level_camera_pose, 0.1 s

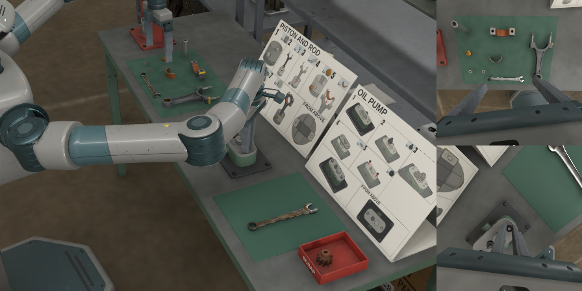R 110 1083 1396, 0 100 0, -46 0 -89, 16. L -187 1005 1837, 0 100 0, 55 0 -83, 128. Base. Camera 1958, 1 61 79, 100 -2 0
R528771599500600500454500411016 L453751709500600500555500417128 B500500500

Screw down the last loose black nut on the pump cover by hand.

R528771599500600500412500453000
